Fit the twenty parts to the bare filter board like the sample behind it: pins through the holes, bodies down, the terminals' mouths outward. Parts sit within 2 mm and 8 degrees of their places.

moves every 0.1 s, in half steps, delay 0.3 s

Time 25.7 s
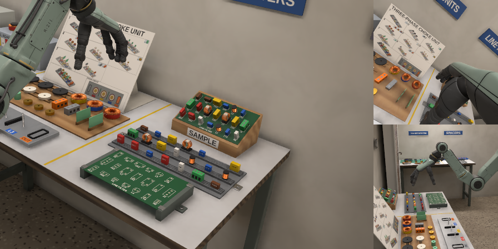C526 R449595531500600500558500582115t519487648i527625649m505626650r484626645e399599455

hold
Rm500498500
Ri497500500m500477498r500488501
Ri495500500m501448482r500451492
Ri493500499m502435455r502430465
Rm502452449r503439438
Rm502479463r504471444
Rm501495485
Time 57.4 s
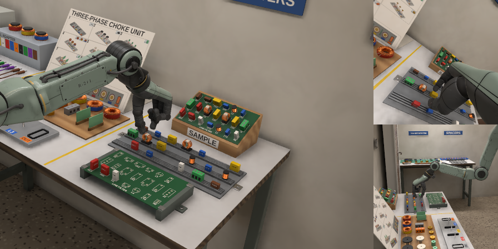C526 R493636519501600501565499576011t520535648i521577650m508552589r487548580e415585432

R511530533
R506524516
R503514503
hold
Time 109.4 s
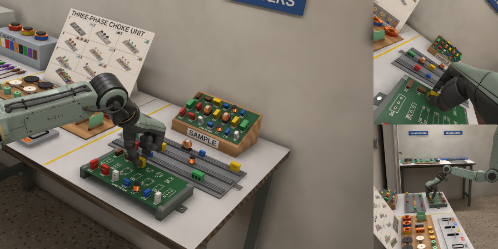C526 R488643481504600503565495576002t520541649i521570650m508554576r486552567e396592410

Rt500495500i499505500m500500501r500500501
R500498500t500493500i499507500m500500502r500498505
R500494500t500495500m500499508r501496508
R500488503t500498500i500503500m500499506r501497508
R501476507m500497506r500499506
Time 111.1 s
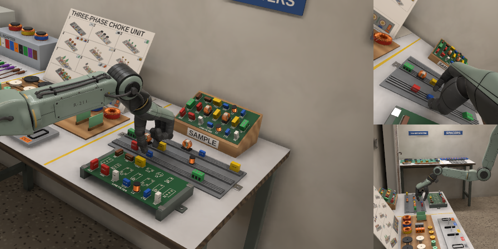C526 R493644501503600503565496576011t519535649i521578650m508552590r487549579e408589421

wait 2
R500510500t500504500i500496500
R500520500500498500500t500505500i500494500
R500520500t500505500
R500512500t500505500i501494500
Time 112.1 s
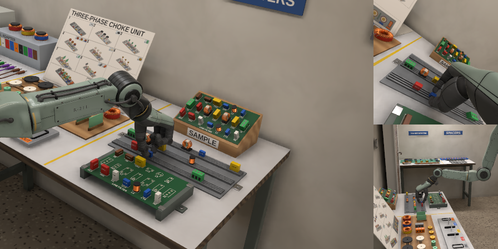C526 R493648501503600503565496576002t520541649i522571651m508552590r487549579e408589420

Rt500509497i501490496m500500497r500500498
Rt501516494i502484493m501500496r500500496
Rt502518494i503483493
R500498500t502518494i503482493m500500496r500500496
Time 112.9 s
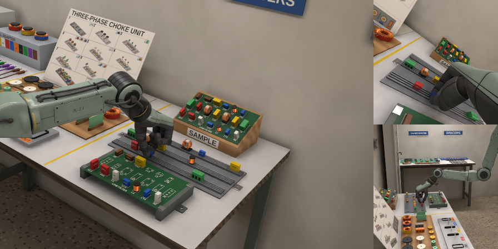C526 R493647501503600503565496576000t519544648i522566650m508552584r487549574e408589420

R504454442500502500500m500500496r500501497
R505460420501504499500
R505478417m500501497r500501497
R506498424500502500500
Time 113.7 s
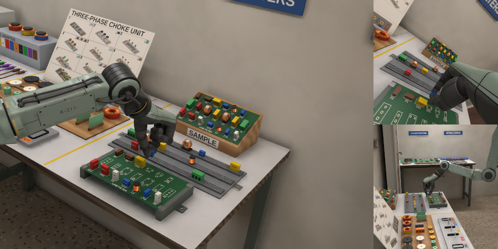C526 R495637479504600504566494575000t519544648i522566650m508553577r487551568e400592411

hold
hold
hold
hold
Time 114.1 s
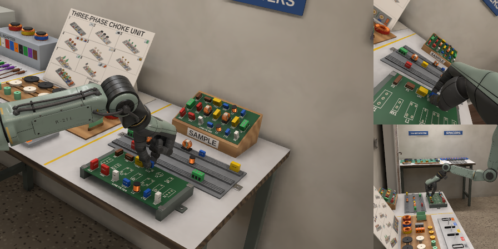C526 R495642477504600504567494574000t519544648i522566650m508553577r487551568e399592411

hold
R501502501
R501504501499500501500
R500506500
R500508500
R500508500
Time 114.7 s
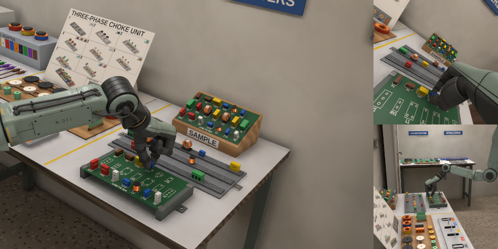C526 R495642477504600504567495574000t519544648i522566650m508553577r487551568e400592411

R500508500
hold
Rt503517494i503483493m500501499r500501499
hold
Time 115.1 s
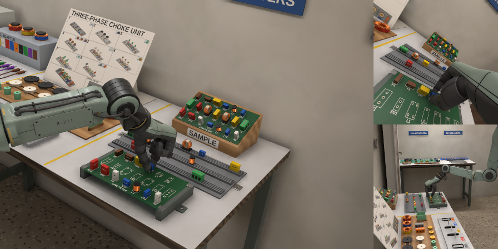C526 R495644477504600504567495574000t519544648i522566650m508553577r487551568e400592411

hold
R500502500t502509497i502491497
R500504500t499500500i500500501m500499501r500499501
Rt500499500i500501500
hold
R500502500t500498500i500500499
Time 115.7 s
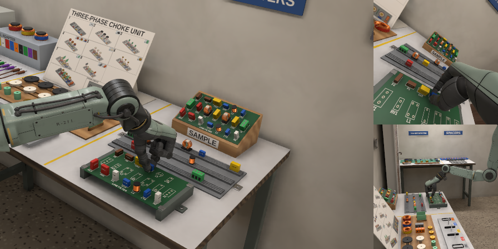C526 R495644477504600504567495574000t519544648i522568651m508554576r487551567e400592411

Rt500498500i500500499
Rt500494500i499504499
R499500499t500489500i498510499m500500502r500499505
R499496499t500487501i498510500m500499509r500497507
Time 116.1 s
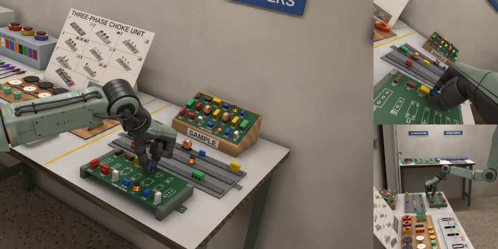C526 R495644477503600504567495574000t519543648i522569650m508553577r487551568e400592411

R501490501t500489501i499506500r500498509
R508474506t501498501i500501501m500500504r500499507
R516460515t500504500m500500503
R535462533m500500503
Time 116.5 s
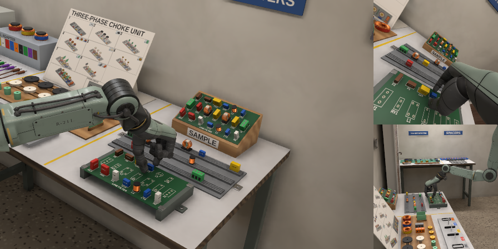C526 R495643477504600504567495574016t519531649i520579650m508552584r487548575e400592411

R556470549m500499504r500500501
R572484564499498501500m500500503
R580496570t500501500
R579506569
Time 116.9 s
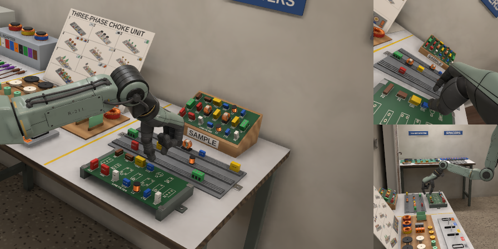C526 R503635484504600503567495574012t519534649i521578651m508552588r487548579e409590416

R572514564
R564520558
R559524552501500499500
R546528542
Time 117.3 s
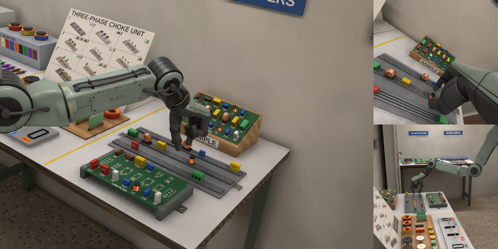C526 R520636499502600502566497575011t519535649i521578651m508552589r487548579e428582428

R533528530
R518522516
R508514506
R501508501500498500500
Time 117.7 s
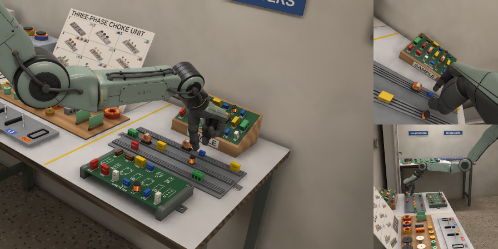C526 R531643509502600502566497575011t519535649i521578651m508552589r487548579e440573437

R500504500
hold
hold
hold
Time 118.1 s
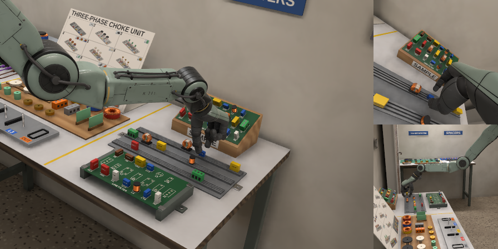C526 R532644509502600502565497576011t519535649i521578651m508552589r487548579e442571438

R499510499501500499500t500502500i500496499
R497520497t500505500i500493500
R497520497501500499500
R500510500t500504500i501495500
R500506500t500504500i501494500
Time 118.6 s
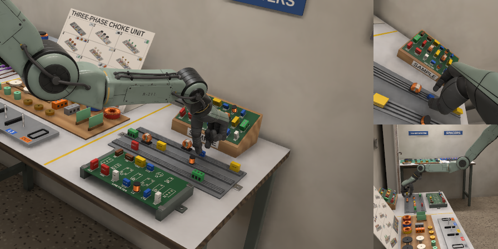C526 R531646509502600503565496576009t519536649i521576650m508552589r487548579e442571438

Rt500504500i501494500
Rt500504500i501494500
Rt500501500i500497499
Rt500507498i501491497m500500499r500500499
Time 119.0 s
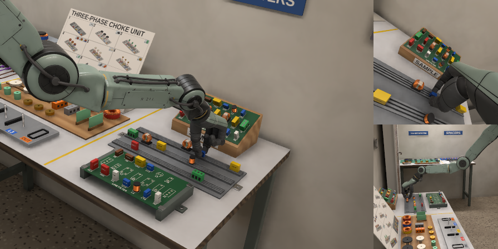C526 R531648509503600504565495576000t519542649i522568651m508552589r487548579e442571438

Rt501513495i502485494m500500496r500500497
Rt502518493i503481492r500500496
R500498500t502517494m500500496
R499490499m500500496r500500497
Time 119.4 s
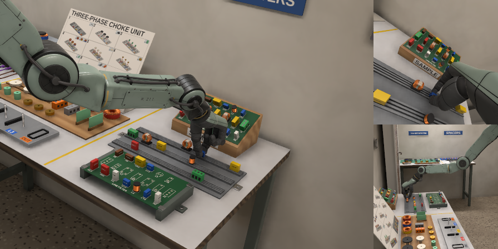C526 R531648509503600504565495576000t519543649i522566651m508552588r487548578e442571438

R497482497500504500500m500500496r500500497
R491472487500516500500m500500496r500500497
R486464475500528500500i503482493m500500496r500501497
R478470464500540500500t502517494m500500496r500501497
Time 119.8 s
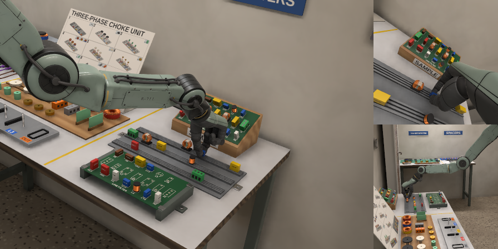C526 R531647509503600504566495575000t519544648i522566650m508552583r487548575e441572437

R475476458499548499500
R474482454499552499500m500501497r500501497
R474484451500554500500
R473488449499556501500
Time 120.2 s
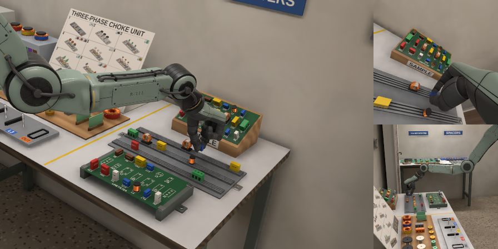C526 R527639501504600503585495553000t519544648i522566650m508552578r487549570e430580432

R470492446497560500500m500501499r500502499
R467496443497566500500
R466498439497570500500
R463500436497572500500
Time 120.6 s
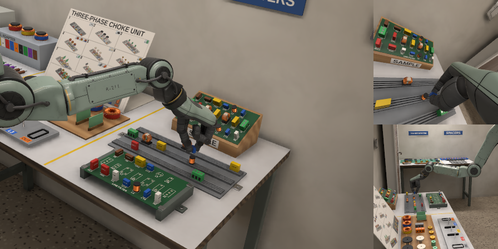C526 R522637491505600502598495518000t519544648i522566650m508553576r487550568e420585429

R465504438497572500500
R470508443497564500500
R475514452499552501500
R480518467497538503500
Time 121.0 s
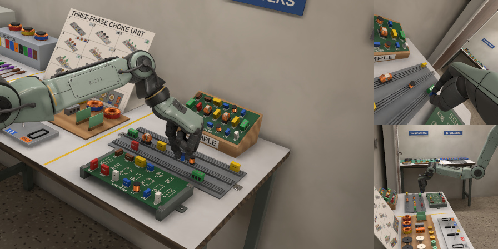C526 R513636476506600498591494460000t519544648i522566650m508554575r487552568e415586429

R488520478497524503500
R496518493499512501500
R499512499
hold
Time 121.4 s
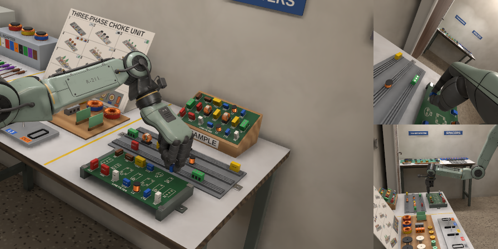C526 R508640468505600496575494434000t519544648i522566650m508554575r487552568e416586430

hold
hold
hold
hold
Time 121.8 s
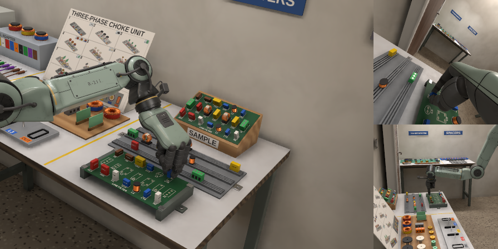C526 R508641468504600496574494433000t519544648i522566650m508554575r487552568e416586430

R501502499501498501500
R501504499501496504500
R500506500
R501508501
R500508500
R500508500
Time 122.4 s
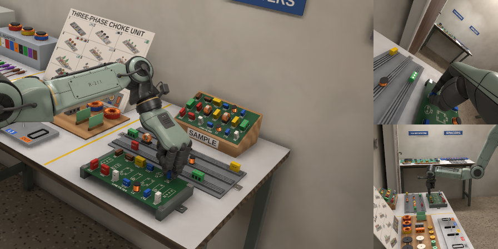C526 R508642468502600496575496434000t519544648i522566650m508554575r487552568e417586430

hold
hold
hold
R500502500t502509498i502490497
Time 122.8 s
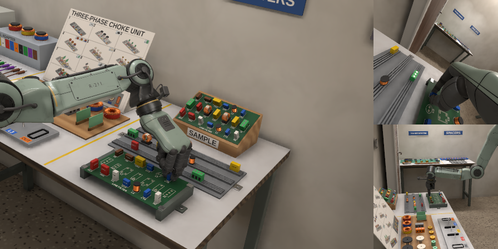C526 R508644468502600496575496434000t519544648i522566650m508554575r487552568e417586430

Rt501500500i500499500
Rt500499500i500501500
hold
Rt500499500i500500499
Rt500498500i500501500
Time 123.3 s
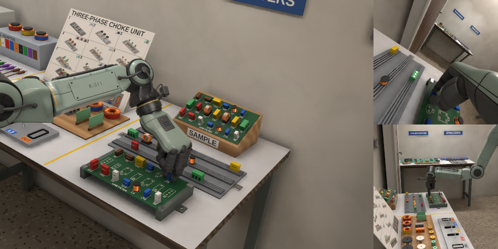C526 R508644468502600496575496434000t519544648i522567651m508554575r487552568e417586430

Rt500494500i499505499m500500501r500500501
R500500500t500488500i498511499m500500502r500498505
R500496500t500483501i498515499m500498508r500497508
R500490500500498500500t501484500i499509500m500496508r500497508
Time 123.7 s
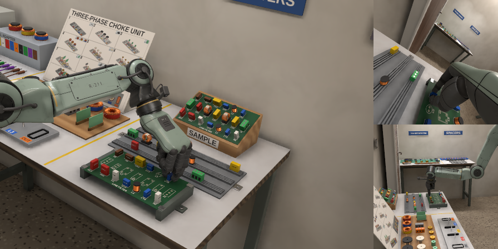C526 R508644468502600496575496434000t519543648i522569651m508554575r487552568e417586430

R504482507500488500500t501495500m499499508r500499506
R508476517500474500500t500503500m499501505r500500504
R514478528501458499500i500499500m500502504
R520484536503444500500t500504500m500500503r500500502
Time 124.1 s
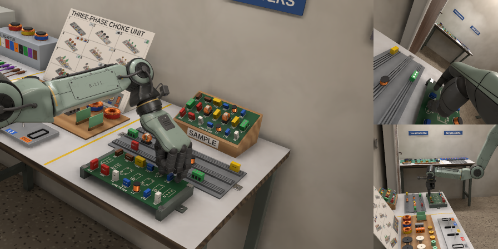C526 R509642468502600496576496436022t519526648i520582650m508551583r487548576e416586429

R521490541501436501500t500502500m500500502
R524492544500430500500m500500502
R524494544501430499500
R522498542501434499500
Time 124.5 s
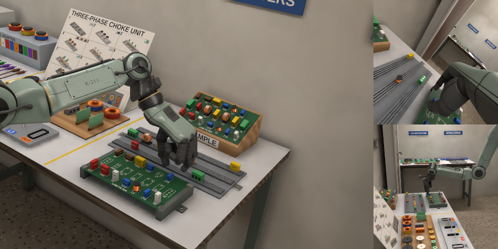C526 R512638475503600498594497466018t520530648i520582650m508552588r487549579e415587427

R521502541503438500500
R521504538503440500500
R521504538503442500500
R521508538503442500500
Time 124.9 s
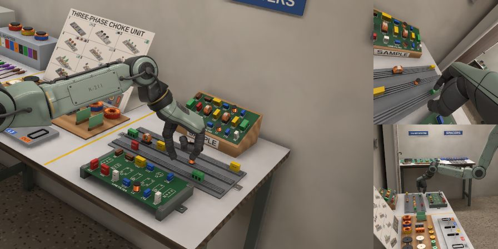C526 R517637484503600499598497518017t520531648i520582650m508552589r487549580e417586425

R520512536503442500500
R517516530503452500500
R513516523503464500500
R509516513503478500500
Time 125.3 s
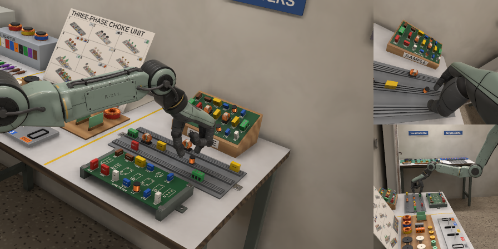C526 R522639494503600501578497563017t520531648i520582650m508552589r487549580e426583427

R503512506501490501500
R500508503500496500500
hold
hold
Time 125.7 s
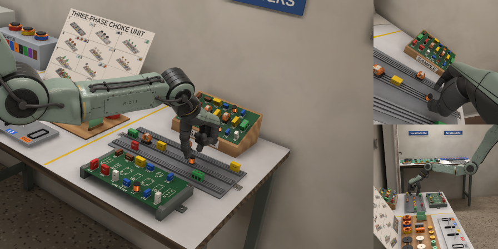C526 R524643497502600503564497577017t520531648i520582650m508552589r487549580e432580429

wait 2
R499512499i500499500
R499524499t500504500i500496500
R500524500
R501514501i500496500
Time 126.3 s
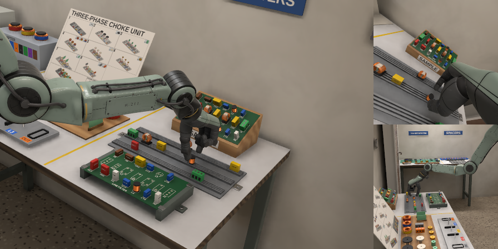C526 R524644498502600503564496577017t520531648i520582650m508552589r487549580e432580429

R500506500t500503500i501496500
Rt500503500i501496500
Rt500503500i501496500
Rt500503500i500496500
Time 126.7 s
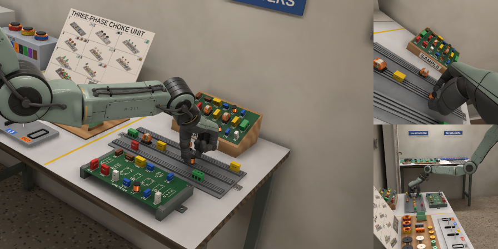C526 R524647498502600503564496577012t520535648i521578650m508552589r487549580e432580429

Rt500503500i500496500
Rt500503500i500496500
Rt500499500i499500500
Rt500505498i501495498m500500499r500500499
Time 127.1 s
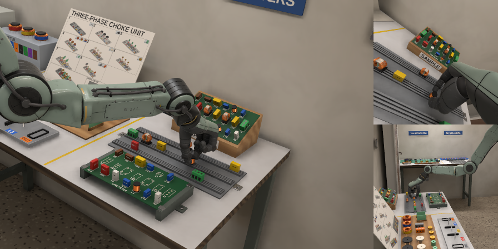C526 R524648498502600503564496577006t520538648i521573650m508553590r487549580e432580429

R500492500t501512497i502488496m500499496r500500496
R497482497t502517495i503484494
R484470482m500500496r500500496
R468460465501502499500t502516495i503484495m500500496r500500497
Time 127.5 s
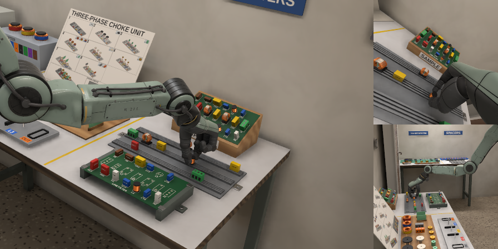C526 R524647498502600503564496577004t520539648i521571650m508553589r487549579e432580429

R452462444501504499500i502485495m500500496r500500497
R440470428500506500500m500500496r500500497
R434482425500506503500m500500496r500501497
R437494428500506503500
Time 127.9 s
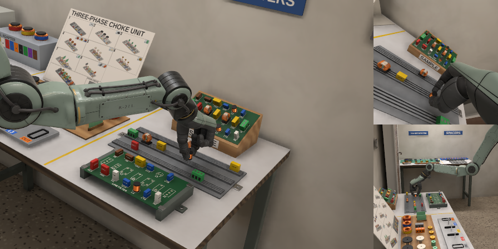C526 R519640492503600503565495576002t520540648i522570650m508552584r487549574e423585423

R450508443m500500496r500501497
R466518460500502500500
R484520479500502500500m500501498r500501497
R495518494
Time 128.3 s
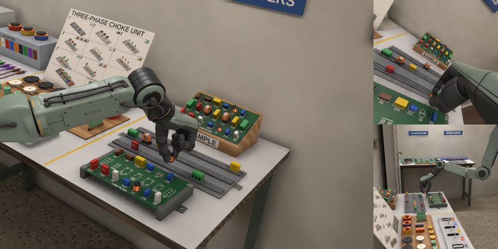C526 R505637476503600504568495573002t519540648i522570650m508552579r487550571e407591413

R499510499499500501500m500502499r500502498
R500504500499500501500
R500500500
hold
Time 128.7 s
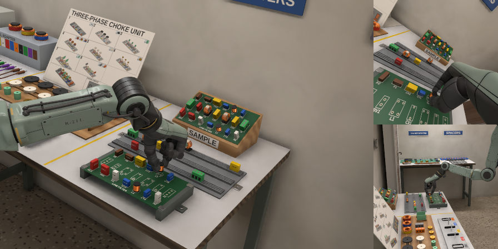C526 R502641473503600504569495572002t519540648i522570650m508553577r487551568e404591412

hold
R500502500499498501500
R500504500499496501500
R501506499
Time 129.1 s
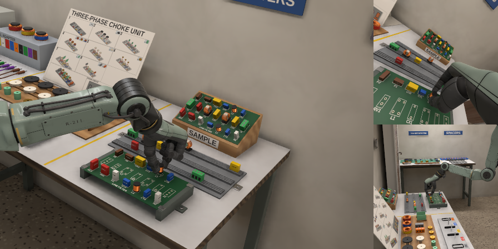C526 R502641472503600503569495572003t519540648i522570650m508554576r487552567e404591412

R501508499
R500508500
R500506500
R500504500
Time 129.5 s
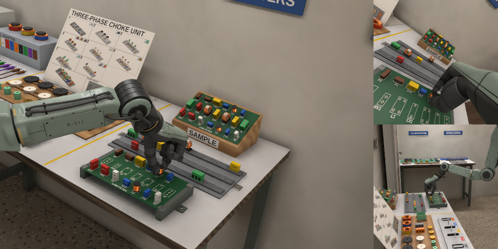C526 R502642472502600503568496574003t519540648i522570650m508554576r487552567e405591412

hold
hold
R500502500t501508498i501492498
Rt500499500i500499500
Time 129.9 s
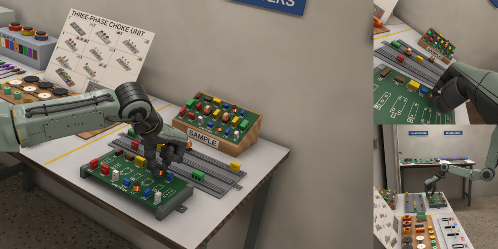C526 R502643472503600503568496574005t519539648i521571650m508554576r487552567e405591412

Ri500501500
hold
Rt500499500i500501500
R500500500i500501500
Rt500495500i499505500m500500501r500500501
R500498500t501493500i499509500m500501504r500498505
R500494500m500498508r500498506
R499488501t500498500m500496507r500499506
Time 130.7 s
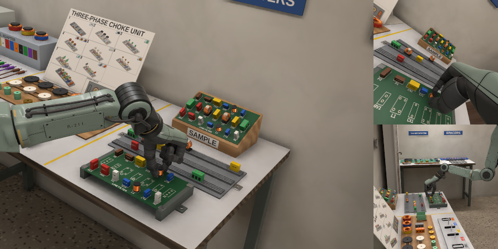C526 R502643472502600503568496574007t519537648i521572650m508554576r487552567e404591412

R497476508m499498507r500499507
R492464521m499500506r500499506
R481462544r500498505
R472468567500498500500
